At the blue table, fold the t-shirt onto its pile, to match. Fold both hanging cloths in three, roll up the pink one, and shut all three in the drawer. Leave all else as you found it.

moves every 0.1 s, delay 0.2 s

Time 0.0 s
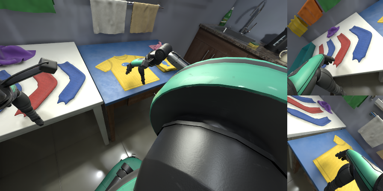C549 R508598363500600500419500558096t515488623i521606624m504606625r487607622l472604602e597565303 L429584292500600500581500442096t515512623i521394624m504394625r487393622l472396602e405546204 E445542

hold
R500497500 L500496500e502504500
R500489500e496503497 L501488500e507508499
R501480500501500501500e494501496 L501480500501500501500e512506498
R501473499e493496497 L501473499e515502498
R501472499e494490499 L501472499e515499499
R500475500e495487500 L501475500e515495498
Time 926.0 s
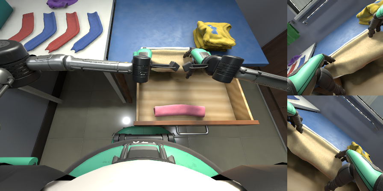C570 R554607327495597522500478597096t515493624i521601625m504608624r488601621l472601604e626544246 L506608329505597522500522403096t515508624i522399626m504393625r488398622l472399604e418556289 E500556

R500508501515500500500m500497500 L501508501515500499500m500505501e506506499
R499505500511500500500 L500505501511500500500
R500503500508500500500 L500504500508500500500m500503500
R500502500505500500500 L500503500505500500500
R500501500 Lm500502500
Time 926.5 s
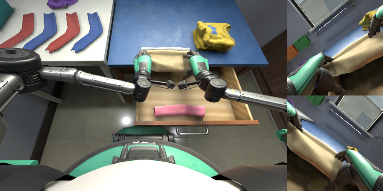C569 R554611329495587549500451587094t515493624i521601626m504602625r488601621l472601604e625549244 L506612330505587549500549413095t515508624i521399626m504397625r488398622l472399604e421560289 E500556

Lm500502500
hold
hold
Lm500502500
hold
L500500499
Lm500502500
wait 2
R500503502506500500500t500504500i500496500m500495500r500495500l500498501 L500502501505500500500t500496500i500502500m500506500r500504500l500503502
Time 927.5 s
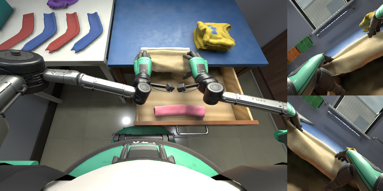C569 R554612329495585553500447585094t515493624i521601626m504602625r488601621l472601604e625550244 L506612330505585553500553415094t515508624i521399626m504399625r488398622l472399604e421561288 E500556

R500505503512500500500t500509500i500491500m500490500r500490500l500493503e496509504 L500503503510500500500t500490500i500508500m500511500r500510500l500508504
R500505503513500500500t500511500i500490500m500488500r500488500l500492504 L500503503510500500500t500489500i500510500m500513501r500512500l500509504
R500502503510500500500t500510499i500490499m500488500r500488500l500493503 L500502503507500500500t500490500i500510500m500513501r500512500l500508503
R500503503509500500500t500511500i500490500m500488500r500488500l500492502 L500502502505500500500t500489500i500510500m500512501r500512500l500511502
R500503503509500501500t500512500i500489500m500488500r500488500l500488501 L500503501505500500500t500489500i500510500m500508500r500512500l500512501
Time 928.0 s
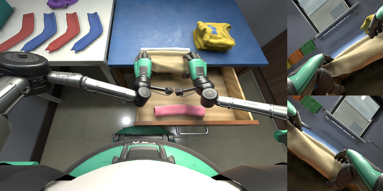C569 R554613331495576564500436577074t515503625i521591626m504592625r488591621l472594607e624552245 L506612332505578562500562422074t515497625i521408626m504407625r488408622l472407608e423563288 E500556

R500504503508500501500t500512500i500488500m500488500r500488500l500487500 L500503501505500500500t500490500i501510500m500498500r500512500l500511500
R500504502506500500500t500510500i500489500m500488500r500490500l500490500 L500503502505500500500t500491500i501510500r500512500l500508499
R500504502505500500500t500504500i500496500m500497500r500496500l500498500 L500503502504500500500t500493500i500510500r500499500l500503500
R500504502504500500500t501518496i500488498m501493498r500497499l500499500 L500503502503500500500t500498500i500511500l500502500
R500503502503500500500t503532490i499480496m501488497r500495499l500498500 L500502501502500500500i500500499r500500499l500497500
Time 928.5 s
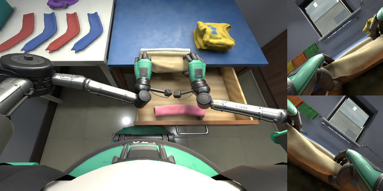C569 R554612333495566575499425566046t515519624i521579626m504581626r488578622l472577609e622557246 L506612334505571570500570429053t515482625i521418626m504410626r488419622l472424609e424564288 E500556

Rt503533488i499478495m501486497l500496500 L500501502502500500500t501492498i500505499m500504499r500501500l500493500
R500501501501500501500i499479495m500487498l500496500 L500501502502500500500t500499500i500500499m500502500r500502500l500501500
R501500501t503527490i500481496l500497500 L500500501502500500500t500499500m500507500r500507500e502498502
R501499502499501500500t503524492i500483497l500497500 L500499500m500511500r500505500l500504500
R501498502t502519495i500487498m500491499l500497500 L500497501m500512500r500505500l500502500
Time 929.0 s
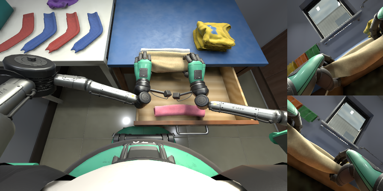C569 R554612334494562579499421562034t515526623i521574625m504577625r488576621l472574609e621558246 L506612334505568573500573432046t515476624i521419625m504411625r488418622l472420609e425565288 E500556

R500498501497500500500t501514497i500490499m500493500l500497500 L500497500t500501500i500501500l500496500
R500497500496500500500t501511498i500492499r500499500 L500497499499500500500t501485497i500509500m500502499l500497500
R500496499495500500500t501509498i500494499l500498500 L500497499498500500500t502471491i500517498m500505498r500502500l500498500
R500496499495500500500t501507499i500496500m500496500 L500497499497500500500t503467488i500519497m500507498r500503500l500502500
R500497501495500500500t500503500 L500496501497500500500t502476492i500513498r500504500l500504500
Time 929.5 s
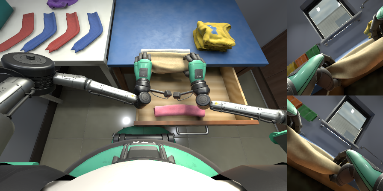C569 R554611333495564577500423564032t515525624i521570625m504573625r488574621l472569609e622557246 L506611333505568573500573432035t515473624i521424625m504422625r488423622l472422609e425564288 E500556

R501498501496500500500t500501500i500499500l500499500 L500496502497500500500t499511502i500500501m500503501l500503500
Rt500501500m500498500l500498500 Lt499513502m500503501r500503500
R500500501499500500500t500501500 Lt499514501m500503501
Rr500501500 Lt500507500r499500500
Lt501500500r500499500
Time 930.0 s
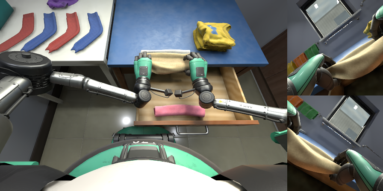C569 R554609333494568573500427568027t515527624i521568625m504571626r488574621l472567609e623555245 L506610333505571570500570429035t515478625i521429626m504427625r488428622l472425609e424563288 E500556

Rt499500500 Lt500497500
Lt500497500
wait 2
R501497499499500500500t500503499i500499500m500498499 L500497499t500496500i500505500m500505500r500505500l500503500
R501493498t501507499i500497500m500497499 L499494498t500495500i500506500m500506500r500506500l500505500
R500491498499500500500 L499492498t500495500i500506500m500506500r500506500l500505500
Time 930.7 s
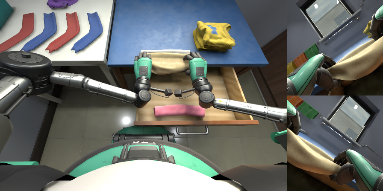C569 R554609333495568573500427568028t515526624i521568625m504570626r488575621l472566609e623555245 L506610333505571570500571429036t515479624i521428626m504428626r488427622l472425609e424563288 E500556

R499491498l501499500 L500492498t500495500i500506500m500506499r500506500l500505500
R500493498t500504499i500498499m500498500l501498500 L501493497t500496500i500506500m500506500r500506500l500505500
R500495497 L500495497t500495500i500506500m500506500r500506500l500506500
R500497497i500498500l500498500 L500497498t500495500i500506500m500505500r500506500l500506500
R500499497t500503500m500499500 L500499498t500495500i500506500m500506500r500506500l500506500
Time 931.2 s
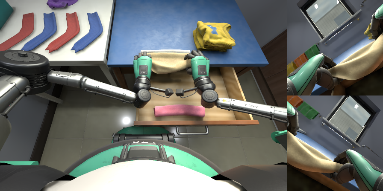C569 R554606332495569572500428569018t516533623i521565625m504567625r488575621l473565609e624552244 L506606332505571570500570429020t515472624i521438626m504437625r488437622l472433609e423562288 E500556

R500501498t500503499i500498500m500498500r500499500 L500500497t500495500i500507500m500506500r500506500l501506500
R500502498t500505499i500497500l500499500 L500502497t500495500i500507500m500506500r500506499l501506500
R500502498t500505498i500496499m500497499 L500502498t500494499i500508498m500506499r500506499l500506500
R500502497t500506499i500496499m500497499r500499500l500498500 L500503498t500492499i500508498m500507499r500506500l500506500e502499501
Rt501506499i499496499 L500503497t500496499i499504499m500508499r500505500l500506500
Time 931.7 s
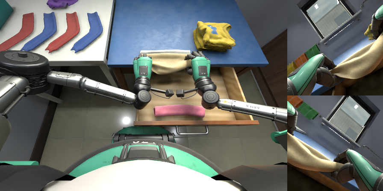C569 R554606331495569572500428569011t516537622i521562625m504565625r488574621l473563609e625552243 L506606331505571570500570429007t515467625i522446627m504445626r488446622l473443610e423562288 E500556

Rt501506499i499496499m500498500r500499500 Lt500490497i499506498m500504498r500504500l500505500
Rt501507498i500495499m500497500r500499500l500499500 Lt501478493i498513495m501507496
Rt501508497i500493498m500496499r500499500l500498500 Lt503465485i498519491m501511493
Rt501509497i500492498m500496499r500498500 Lt505457479i497524488m501514493r501507496
Rt501511496i499491498m500496499l500498500 Lt505459479
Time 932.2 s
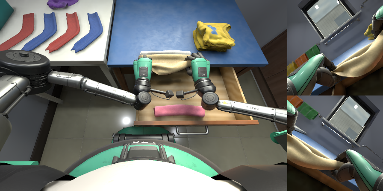C569 R554606330495569572500428569004t516542622i521560624m504562624r488573621l472561609e625552243 L506606330505570571500571430005t515467625i522449626m504446627r487450623l472451610e423562289 E500556

Rt501512495i499491497m500496499r500498500 L500505499499500500500m502513493
Rt501513494i499490496m500495498r500498500l500499500 L499505499i497526487
Rt502515494i500489496m501494498r500498500l500499500
Rt502516493r500498500
Rt502517493i500488496r500498500
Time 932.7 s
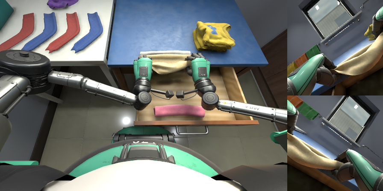C569 R554606330495569572500428569003t516542622i520559625m504561625r488571621l472559609e625552243 L506606330505570571500571430002t515464625i521447626m503447626r487453621l472451610e423562289 E500556

Rt502518492i499487496m500494498r500498500
R500499501t502519491i499486495r500498500l500499500 L500504499
R500496501497500500500t502520490i499485494m500492497r500498500 L500501500496500500500
R501493501494500500500t502521490r500497500 L499497500494500500500
R501490502493500500500t503522489i499484494 L499493501493500500500
R501488502492500500500t503523489m500492497r500497499 L499490501493500500500r501503499
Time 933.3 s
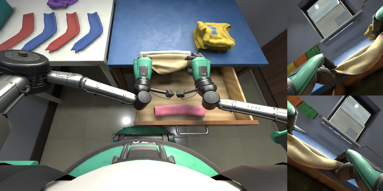C569 R554605330494571570500430571002t516542622i521559625m504560625r488566621l472557609e625552243 L506605330505572570500570428001t516464625i522448626m504447626r487453621l472451610e423562289 E500556

R500487502492500500500t503524487i499483493r500497499 L499487502492500500500m501513493
R500486502491500500500t503525487i499482493m500491496l500499500 L499485503491500500500
R500485503491500500500t503526486m501490496 L500484503491500500500r501502499e495487504
R500483504490500500500t504527485i500481492r500498500 L500484504491500500500
R500482504490500500500t504529485i500480492m501490496 L500483505490500500500
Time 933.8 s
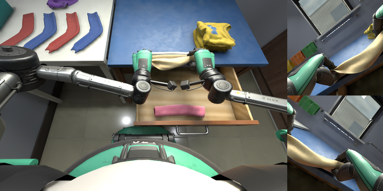C569 R555600331495579561500439579002t516543622i520559625m504560625r488562620l472557609e627546242 L506601331505579561500561420001t516463625i522448626m505447626r488455620l472451610e420559289 E500556

R500483504490500500500t504529484i500480491 L500483505489500500500
R500488503493500500500m500489495r500498500l500499500 L500489503493500500500
Ri498479491 L500495501497500500500
hold
Rr500498500
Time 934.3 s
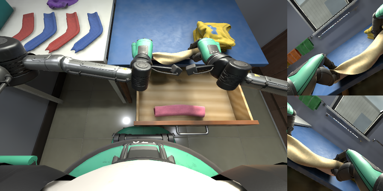C569 R555593332494588547500453588001t517542622i525558625m504560625r488560620l472556609e627541242 L506593332505588547500547412001t516463625i522448626m506448626r488456620l472451610e418553290 E500556

Rt505529484
Rr500498500
hold
Rr500498500
R499500500 L499500500
R499500501r500498499 L499500501 B499499500
R499500503r500498499 L499500503 B497499500
R499499504m501490496 L499500504 B496499500
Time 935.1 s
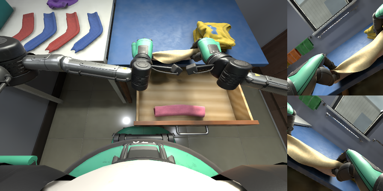C569 R555593332494588547500453588001t514543622i516559625m504559625r488556620l472555609e627541243 L506593332505588547500547412001t516464625i522448626m506448626r488456620l472451610e418553290 E500556

R498499505 L498499505 B494498500
R497499506 L497499506 B493497500
R497500508 L497499508 B492497500
R497499508 L497499508 B492497500
R495500510 L495500510e497495500 B490496500
